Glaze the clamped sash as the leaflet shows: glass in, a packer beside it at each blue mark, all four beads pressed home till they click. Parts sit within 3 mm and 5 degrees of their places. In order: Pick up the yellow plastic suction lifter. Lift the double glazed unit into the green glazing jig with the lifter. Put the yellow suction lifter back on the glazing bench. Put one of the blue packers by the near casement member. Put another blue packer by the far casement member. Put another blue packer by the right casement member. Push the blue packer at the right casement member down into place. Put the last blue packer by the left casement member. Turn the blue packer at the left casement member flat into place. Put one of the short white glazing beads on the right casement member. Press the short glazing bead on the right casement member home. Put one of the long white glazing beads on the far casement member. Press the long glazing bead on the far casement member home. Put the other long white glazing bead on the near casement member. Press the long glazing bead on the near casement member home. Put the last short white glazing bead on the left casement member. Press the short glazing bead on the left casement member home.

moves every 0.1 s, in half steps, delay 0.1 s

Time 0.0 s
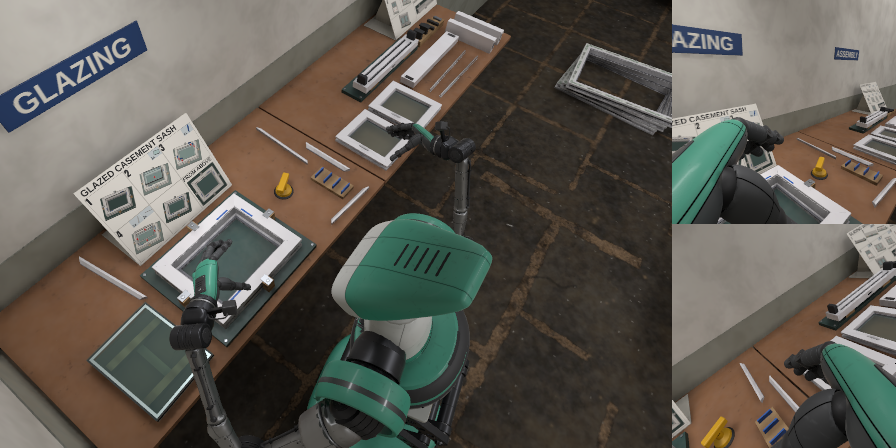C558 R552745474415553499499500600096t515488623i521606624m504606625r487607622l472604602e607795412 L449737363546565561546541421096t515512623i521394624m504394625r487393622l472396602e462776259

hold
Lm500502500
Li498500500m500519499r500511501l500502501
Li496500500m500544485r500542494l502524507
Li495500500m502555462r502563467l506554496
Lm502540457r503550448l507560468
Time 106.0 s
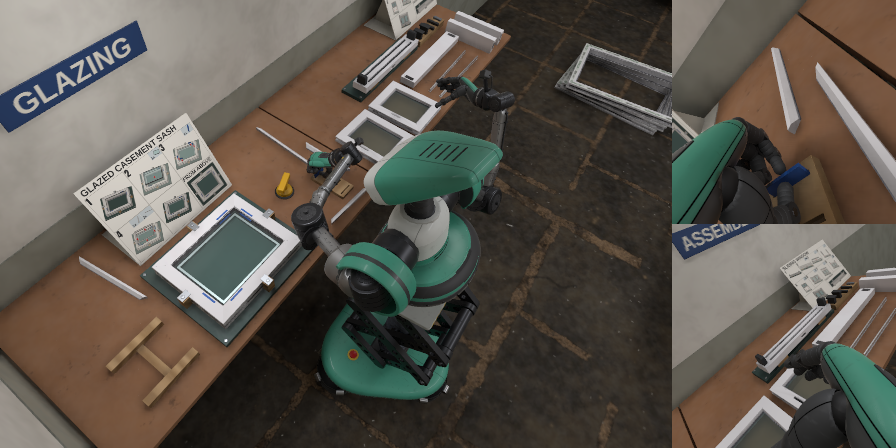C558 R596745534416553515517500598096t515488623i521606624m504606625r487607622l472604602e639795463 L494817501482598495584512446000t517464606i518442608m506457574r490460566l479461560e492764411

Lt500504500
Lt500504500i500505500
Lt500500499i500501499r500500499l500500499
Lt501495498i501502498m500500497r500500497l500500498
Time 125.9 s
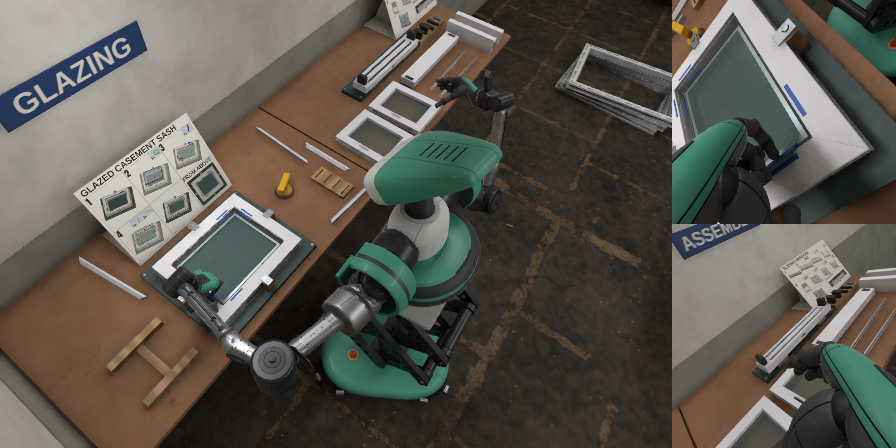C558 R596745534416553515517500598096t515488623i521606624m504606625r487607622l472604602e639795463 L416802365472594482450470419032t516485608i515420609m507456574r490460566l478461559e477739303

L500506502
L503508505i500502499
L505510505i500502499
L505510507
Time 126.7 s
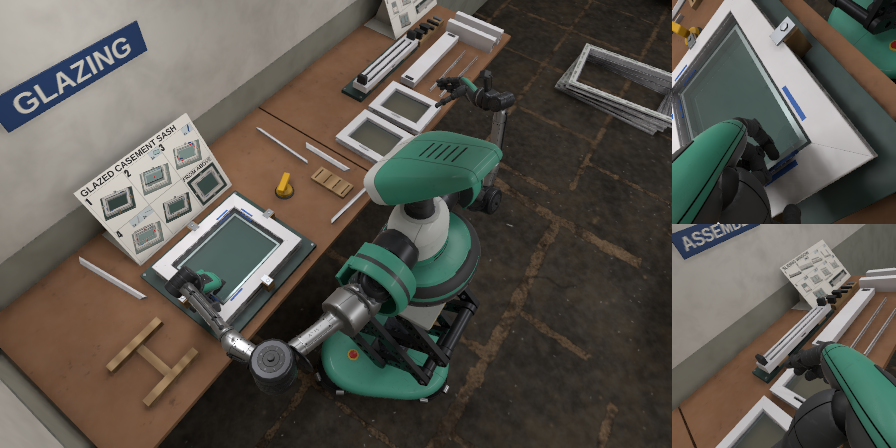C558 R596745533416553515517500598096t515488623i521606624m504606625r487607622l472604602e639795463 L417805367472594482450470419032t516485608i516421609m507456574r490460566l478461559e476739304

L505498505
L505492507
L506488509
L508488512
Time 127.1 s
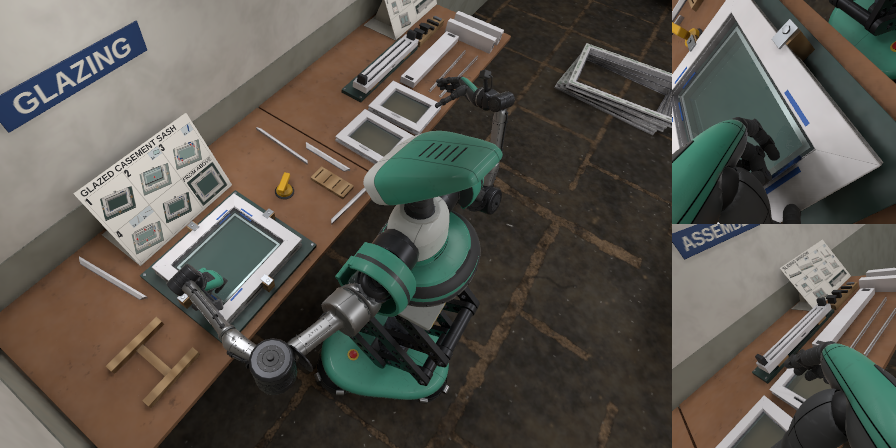C558 R596745533416553515517500598096t515488623i521606624m504606625r487607622l472604602e639795463 L418805368472594482450470419032t516485608i516421609m507456574r490460566l478461559e476739304

L506492509
hold
hold
hold
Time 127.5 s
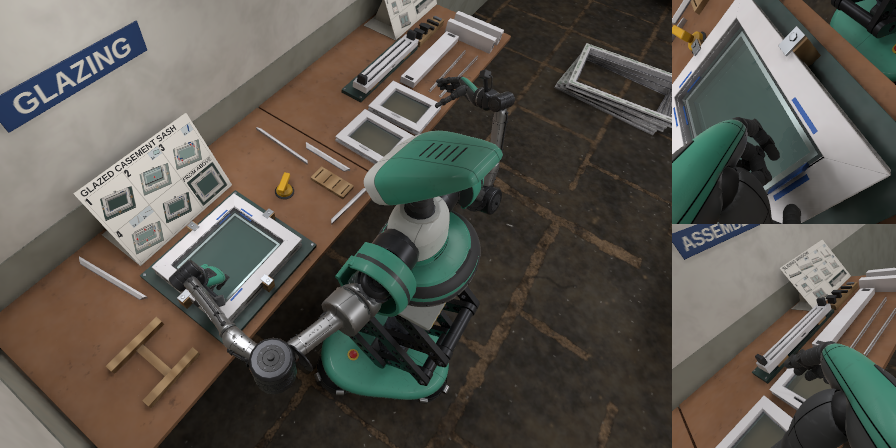C558 R596745534416553515517500598096t515488623i521606624m504606625r487607622l472604602e639795463 L419803370472594482450470419032t516485608i516421609m507456574r490460566l478461559e476739304

L494488489
L488478479
L483478474
L482488476
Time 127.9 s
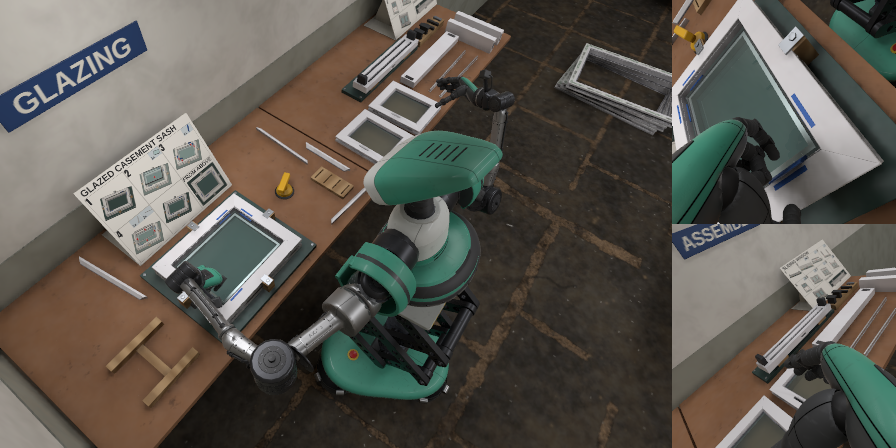C558 R596745534416553515517500598096t515488623i521606624m504606625r487607622l472604602e639795463 L418801367472594483450470419032t516485608i516421609m507456574r490460566l478461559e477739303

L487498481
L494504491
L497504495
L498506498
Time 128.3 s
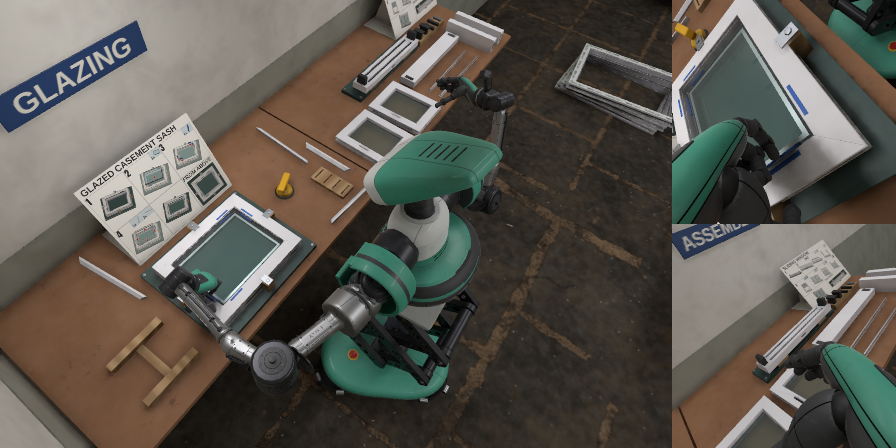C558 R596745533416553515517500598096t515488623i521606624m504606625r487607622l472604602e639795463 L415800364472595482450470419032t516485608i516421609m507456574r490460566l478461559e477739303

L498506498
L497508495i500499500
L497510493
L497512495
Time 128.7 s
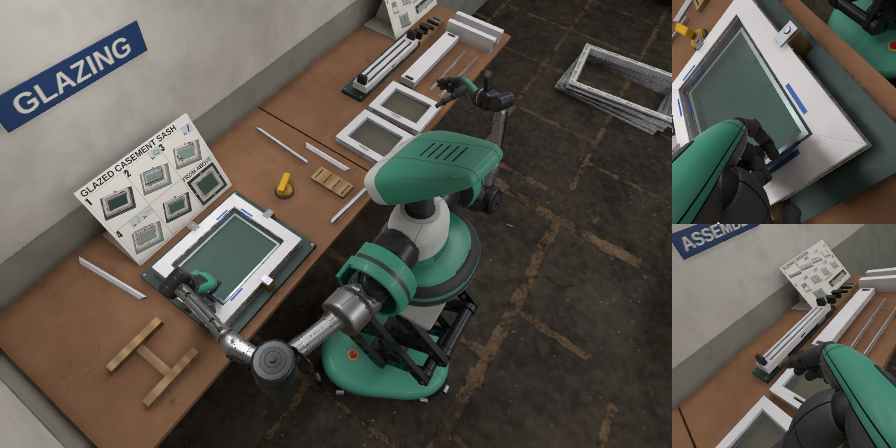C558 R597745534416553515517500598096t515488623i521606624m504606625r487607622l472604602e639795463 L415801364472595483450471419031t516485608i516421608m507456574r490460566l478461559e477739303

L498512498
L498514498i499498502
Li499497503
L499512496
Li499496504
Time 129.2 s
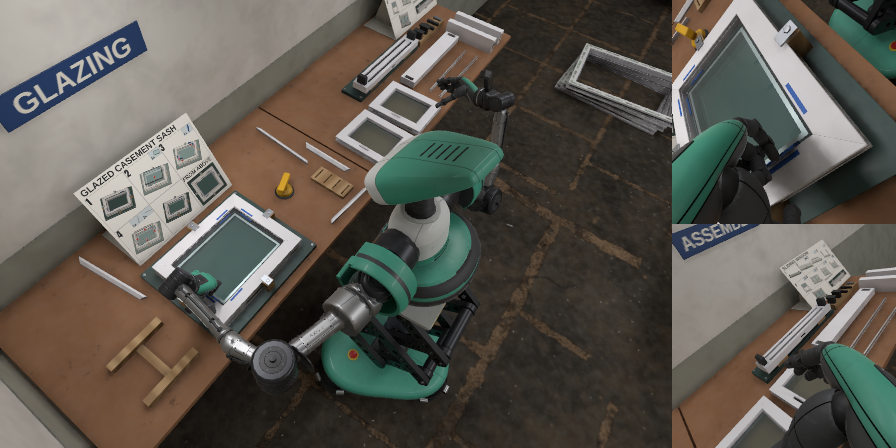C558 R597745534416553515517500598096t515488623i521606624m504606625r487607622l472604602e639795463 L415801364473595484450471418030t515485608i516423607m507456574r490460566l478461559e477739303

Li499495504
Li499494504
L497508493
L497504493i499493504
L495504493
L495504493i499494503
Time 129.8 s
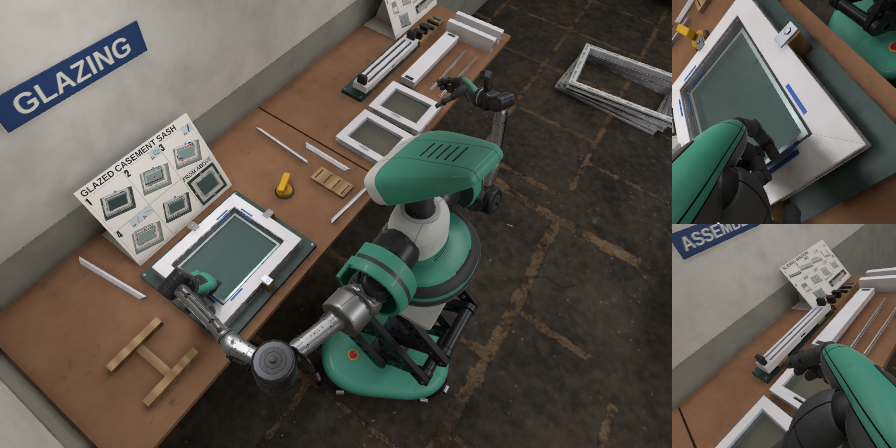C558 R597745534416553515517500598096t515488623i521606624m504606625r487607622l472604602e639795463 L415800363473595483450471419032t515485608i516421609m507456574r490460566l478461559e477739303

L494506491
L494510491
hold
L496504499i500503498
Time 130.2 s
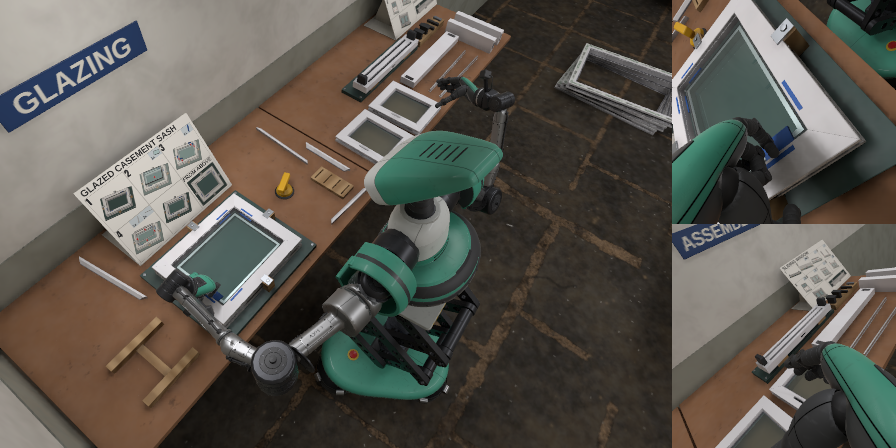C558 R596745534416553515517500598096t515488623i521606624m504606625r487607622l472604602e639795463 L414801362473595483450471419034t515485608i515416612m507456574r490460566l478461559e477740303

L500504502i501504498
L503504505i501504498
L504502503
hold
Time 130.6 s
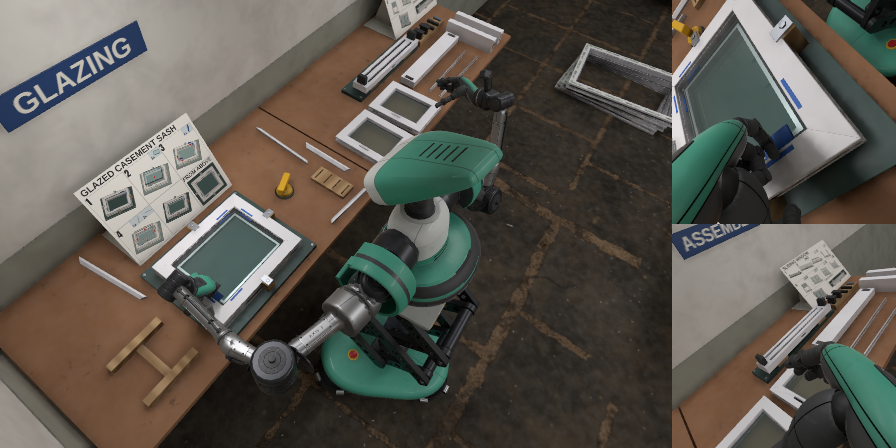C558 R596745534416553515517500598096t515488623i521606624m504606625r487607622l472604602e639795463 L414802362472594482450470419032t516485608i516420609m507456574r490460566l478461559e477740303

hold
L500500500
L500500502
L502498509
L509496516
L515498525
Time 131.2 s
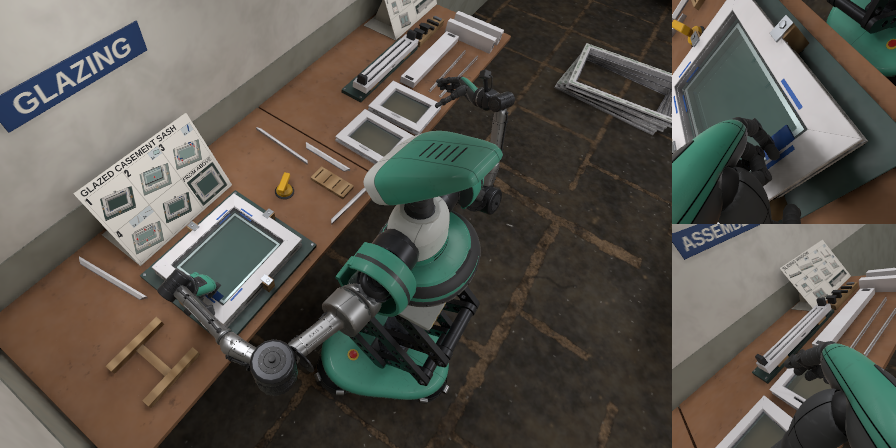C558 R596745533416553515517500598096t515488623i521606624m504606625r487607622l472604602e639795463 L414802363472594482450470419032t515485608i516421609m507456574r490460566l478461559e477740303

L521504530
L521510530
L517516526
L509516514
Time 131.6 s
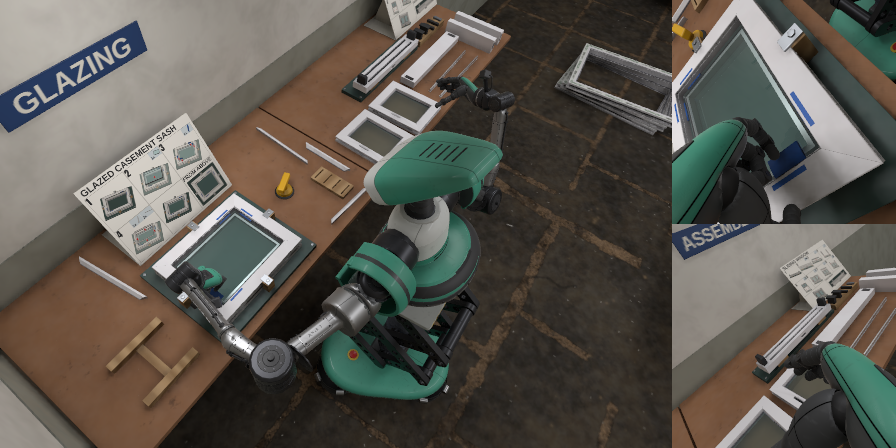C558 R596745534416553515517500598096t515488623i521606624m504606625r487607622l472604602e639795463 L418803369472594482450470419032t515485608i516421609m507456574r490460566l478461559e476740304

L503514505
L498510498
L497504493
L495500493
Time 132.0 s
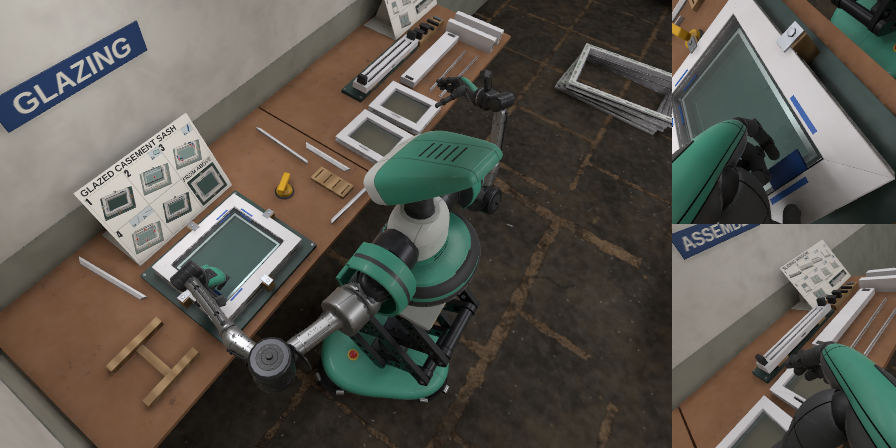C558 R596745533416553515517500598096t515488623i521606624m504606625r487607622l472604602e639795463 L419806370472594482450470419032t515485608i516421609m507456574r490460566l478461559e476740304

L495500493
L497500493
L497500495
L497496495
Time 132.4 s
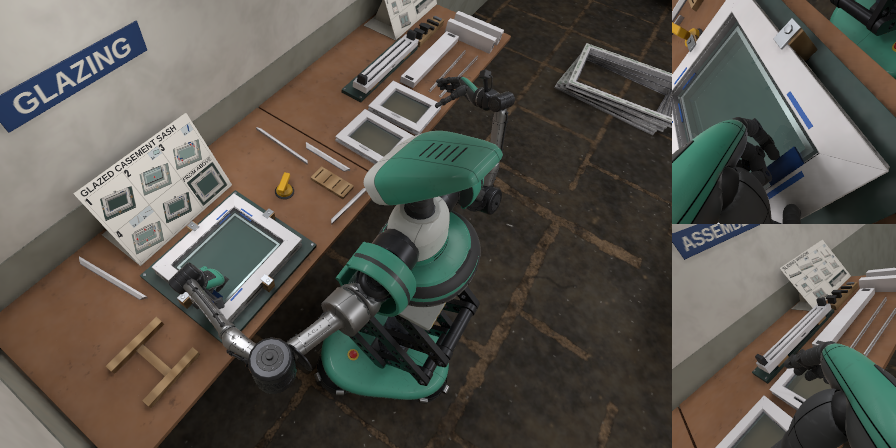C558 R596745534416553515517500598096t515488623i521606624m504606625r487607622l472604602e639795463 L418806369472594482450470419032t515485608i516420609m507456574r490460566l478461559e476740304

L499494496
L497492495
L497492495i500503499
hold
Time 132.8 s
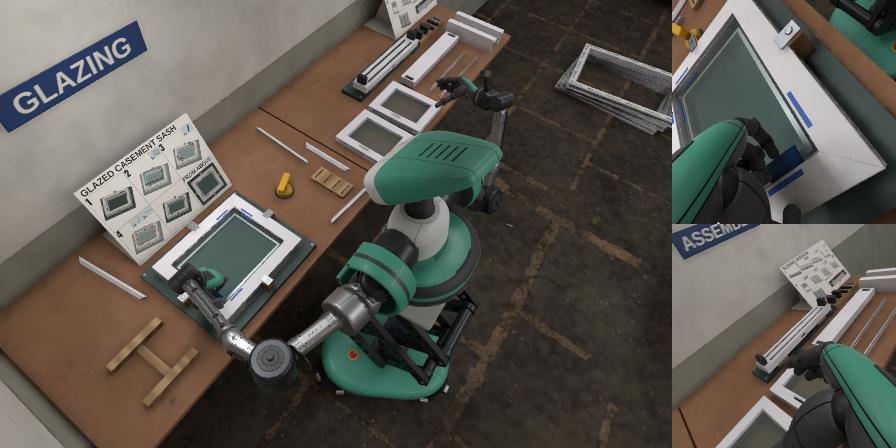C558 R596745534416553515517500598096t515488623i521606624m504606625r487607622l472604602e639795463 L418805369472594482450470419033t515485608i515418609m507456574r490460566l478461559e476740304

Li500504499
hold
Li500504500
Li500505500
L497498495
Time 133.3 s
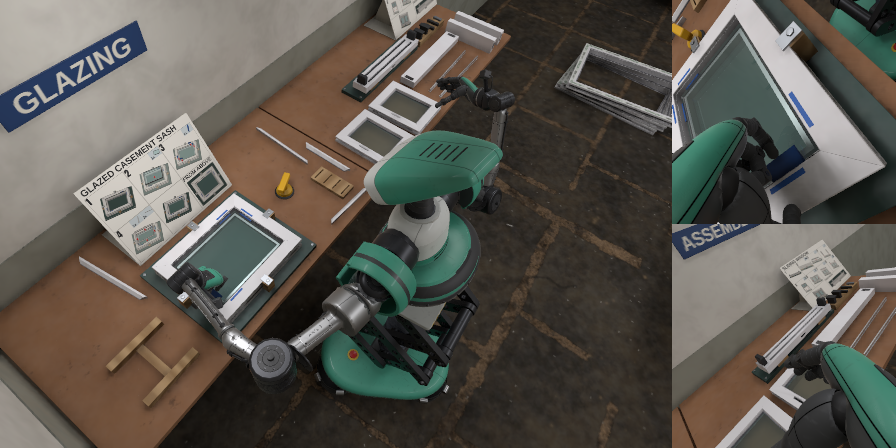C558 R596745534416553515517500598096t515488623i521606624m504606625r487607622l472604602e639795463 L418804369472595483450470419033t515485608i515419609m507456574r490460566l478461559e476740304

L495494493
L494494491
L494498489
L492500488i500504500
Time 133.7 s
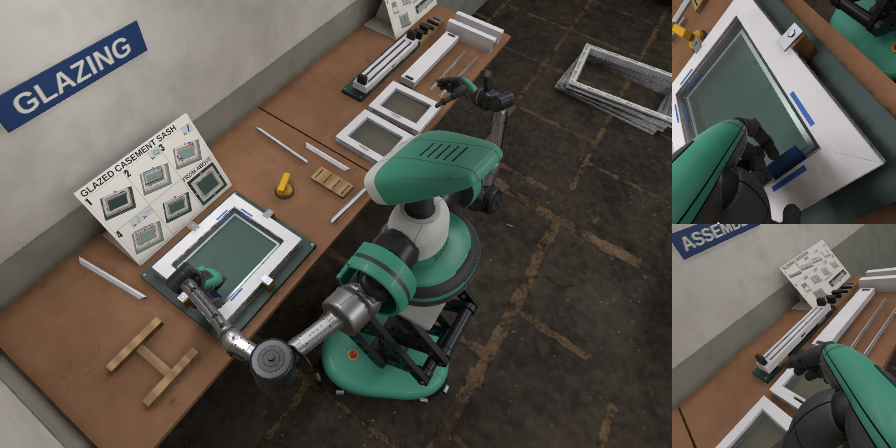C558 R597745534416553515517500598096t515488623i521606624m504606625r487607622l472604602e639795463 L418803368472595483450470419032t515485608i516421609m507456574r490460566l478461559e476740304

L492502488
Li500501501
hold
Li499498501
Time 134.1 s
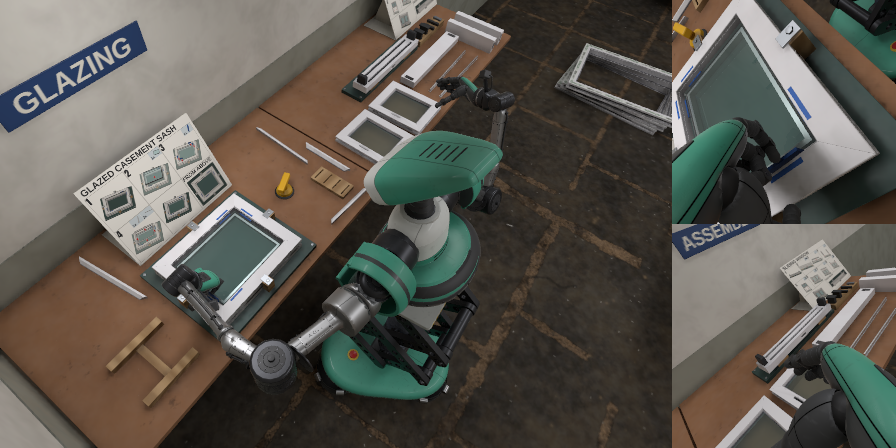C558 R596745533416553515517500598096t515488623i521606624m504606625r487607622l472604602e639795463 L416802366472595483450470419030t515485608i516425608m507456574r490460566l478461559e476740304

Li499497501
Li499496501
Li499496501
L499504496i499495502
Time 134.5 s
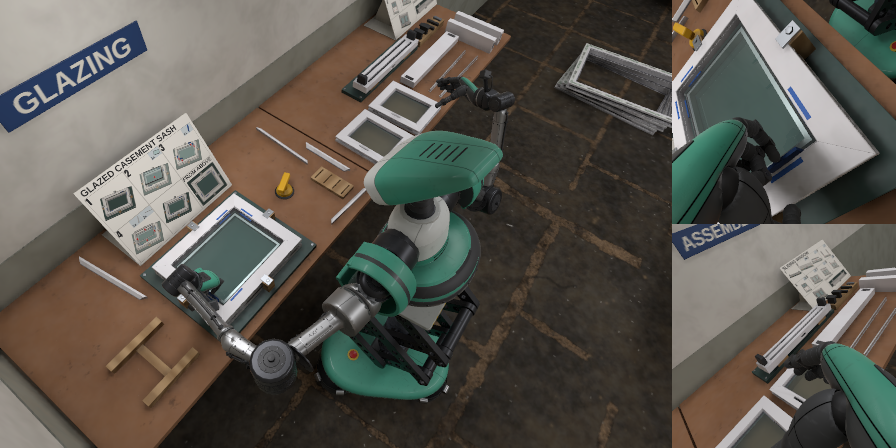C558 R596745533416553515517500598096t515488623i521606624m504606625r487607622l472604602e639795463 L416802366472594483450470419030t515485608i516423608m507456574r490460566l478461559e476740304

L497508495
L497512495i499495502
L497516495e498496500
L497518493i499495502e500494500
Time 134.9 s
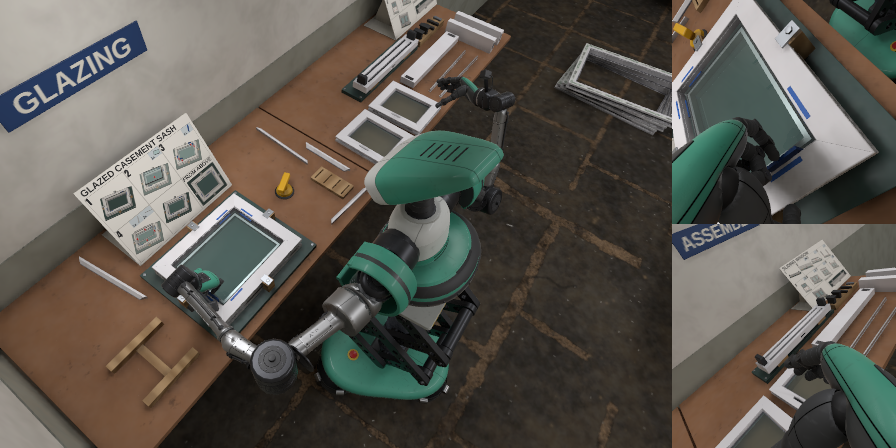C558 R597745534416553515517500598096t515488623i521606624m504606625r487607622l472604602e639795463 L416802366472595483450471419031t516485608i516422608m507456574r490460566l478461559e476740304

L497522493
L497526495i499494503
L497528493i498494504
L497528493i498492506
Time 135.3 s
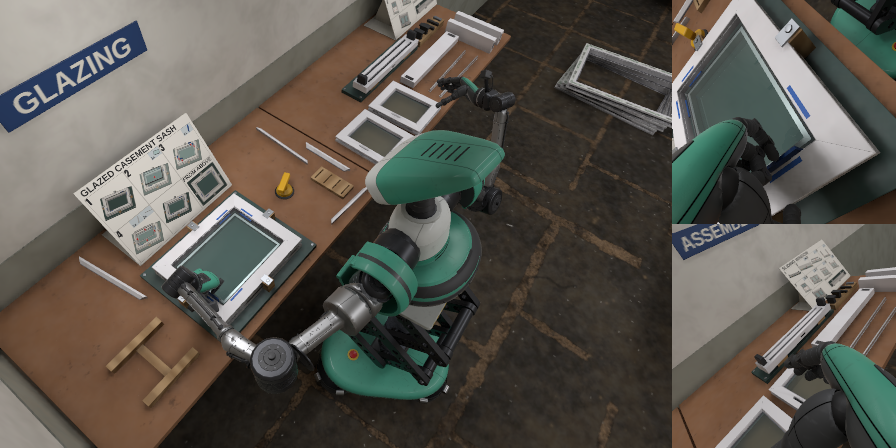C558 R597745534416553515517500598096t515488623i521606624m504606625r487607622l472604602e639795463 L416803366472595484450471418030t516485608i516424606m507456574r490460566l478461559e476739304

L498530491
Li498490507
L496526491
L498500500i500498501
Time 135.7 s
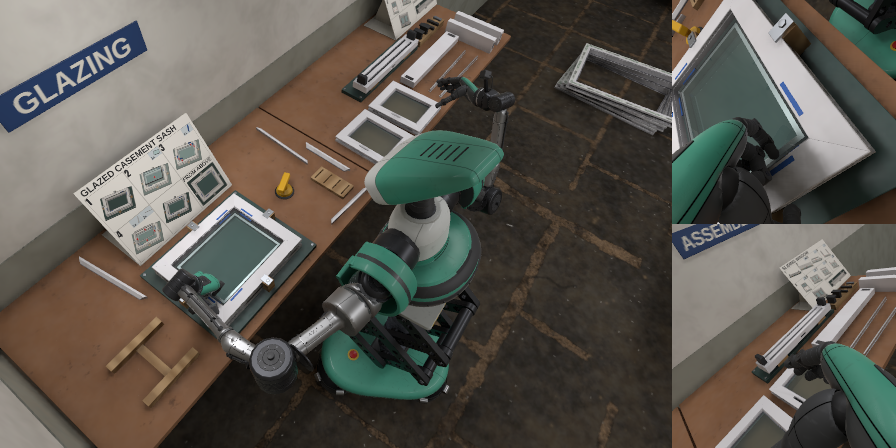C558 R596745534416553515517500598096t515488623i521606624m504606625r487607622l472604602e639795463 L416806365473595483450471418033t516485608i515419610m507456574r490460566l478461559e476739304

L502488502497500504500i500499501
L518472524493498507500
L536458548486498509500i500502499
L550454567479498514500i500503498
